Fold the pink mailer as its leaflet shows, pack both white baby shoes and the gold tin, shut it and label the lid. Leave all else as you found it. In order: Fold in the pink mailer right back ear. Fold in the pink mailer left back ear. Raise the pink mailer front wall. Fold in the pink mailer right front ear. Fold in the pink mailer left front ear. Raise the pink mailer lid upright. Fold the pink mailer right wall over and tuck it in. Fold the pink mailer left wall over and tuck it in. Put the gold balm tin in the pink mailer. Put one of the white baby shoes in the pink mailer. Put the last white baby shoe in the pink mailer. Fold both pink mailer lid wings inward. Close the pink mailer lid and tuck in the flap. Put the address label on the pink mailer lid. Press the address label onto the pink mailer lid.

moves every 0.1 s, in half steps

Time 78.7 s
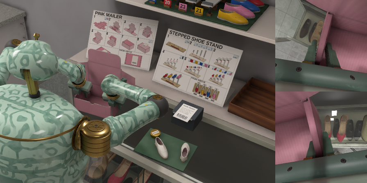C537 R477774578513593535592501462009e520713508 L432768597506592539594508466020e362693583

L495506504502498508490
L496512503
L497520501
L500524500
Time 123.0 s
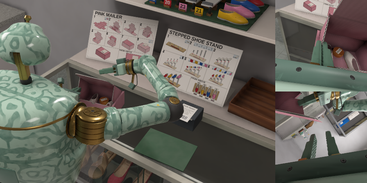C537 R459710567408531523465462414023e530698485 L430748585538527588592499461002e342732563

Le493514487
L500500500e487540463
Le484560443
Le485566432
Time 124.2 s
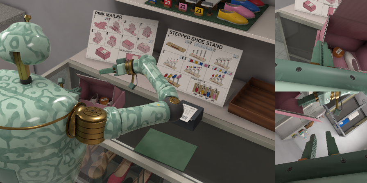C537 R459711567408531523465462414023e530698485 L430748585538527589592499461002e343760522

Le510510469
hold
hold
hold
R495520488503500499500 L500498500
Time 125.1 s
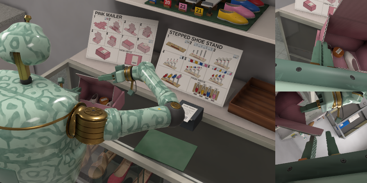C537 R458718564409532525465467412023e531702481 L430748585538528588592499461002e345761518

R489538475560500474500
R490546474574500466500
R493550480575500460500
R495554488576502455500
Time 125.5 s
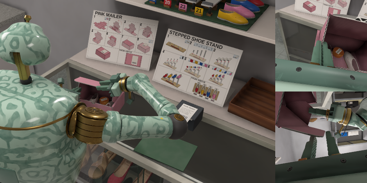C537 R456726559417535543462520410023e533708471 L430748585538526589592499461002e344761518

R497554496574504454500
R501556503575506457500
R503552506570506461500
R502532505543504476500
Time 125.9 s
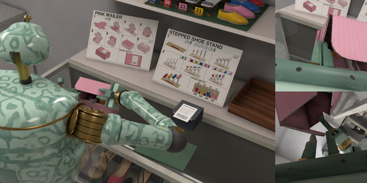C537 R456736560428531562472568433023e532717462 L430748585538526589592499461002e344761518

R501510503511500492500
R499484497468498512500 L500498500
R498466492440498526500 L500498500501500498518
R498470495452498521500
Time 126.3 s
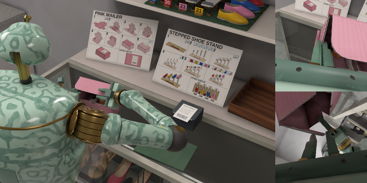C537 R456735559427534559470562428023e533713464 L430747585537527589592499461007e345761518

R499488497479500509500
hold
L497498494
L485490469
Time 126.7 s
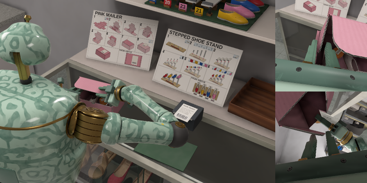C537 R456733559426537556468554422023e534711466 L430747585538526589592498461020e344761518

L469480448
L438464476
L418456520503504504507e428482522
L456458549512526527500e427462585
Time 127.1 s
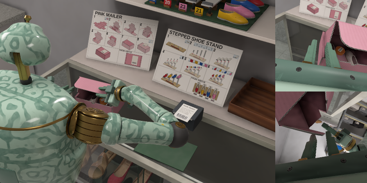C537 R456733559426536556468554422023e534711466 L418741581539526588592500460027e335760515

L511466559525548553507e438438635
L542470560534562570500e448410657
L544474557537564576508e458390651
L541474558537564576500
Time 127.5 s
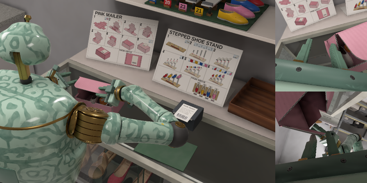C537 R456733559426537556468554422023e534711466 L424734593559531575558548435042e323743545

L542478556536564575508
L547484554534566579500
L550490549533566585509
L557498541528568585500
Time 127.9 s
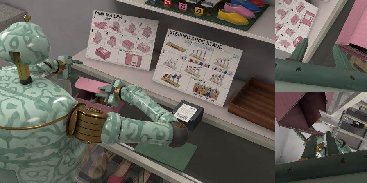C537 R456733559426537556468554422023e534711466 L433731604566551556488580441059e327720566

L562508528520566582508
L566518514513564579500
L567526503508562576507
L564532492503558568500
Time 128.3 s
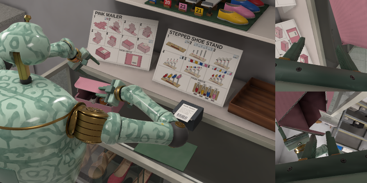C537 R456733559426537556468554422023e533711466 L445734608552577538430564467074e349704577

L561532486500554562507
L563534483500550557500
L562536484501546551506
L562536484504542541500
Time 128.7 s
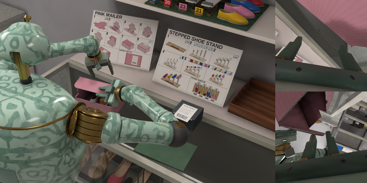C537 R456733559426537556468554422023e533711466 L461742606521595523402521505087e379697574

L559532485506542533503
L546526487503542523500
L533518491500540516500
L515510497501524507500
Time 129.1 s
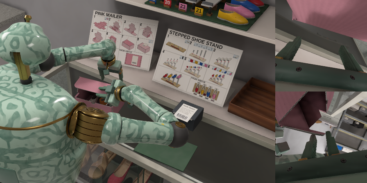C537 R456733559426537556468554422023e534711466 L471748603509598520406501535090e399696564

hold
L499500502501502498500
hold
hold
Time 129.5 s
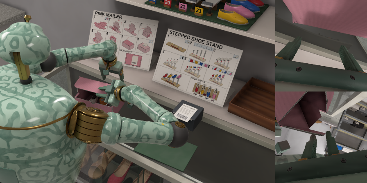C537 R456733559426537556468554422023e534711466 L471748603509597520408501539090e399696563

hold
hold
L499520497
L498542495
L497554494
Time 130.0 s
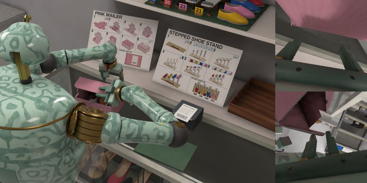C537 R456733559426537556468554422023e534711466 L471753602509597520408501539090e399698563

L498550495
L497540496
L497524496
R503502504504498500500 L497514496
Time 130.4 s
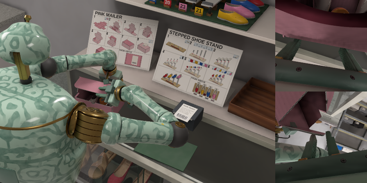C537 R456733559426537556468554422023e534711466 L471761602509597520408501539090e399703562

R504508509511498497500 L498506495
R507526513533504482500
R507542513555512467500
R506544515566514461500e479558468 L498500499
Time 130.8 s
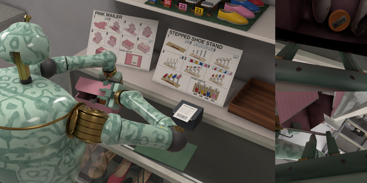C537 R457738561432531566474574438024e532716463 L471762601510597520408501539090e399703562

R506540517567514462500e464580466 L498500499499500502500
R508536523557514468500e457584471
R510528524532514479500e453572481 L500500500
R511518522501514494500e459558488
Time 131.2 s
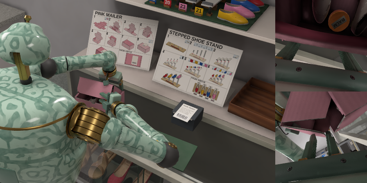C537 R458745564443517580488595471023e525731458 L471762601509598520408501539090e399703561

R508508514465512510500
R503502506460510514500 L500500500506500497500
R501502503490506501500 L503498504518500492500
R499508502523502488500 L502496505525500489500
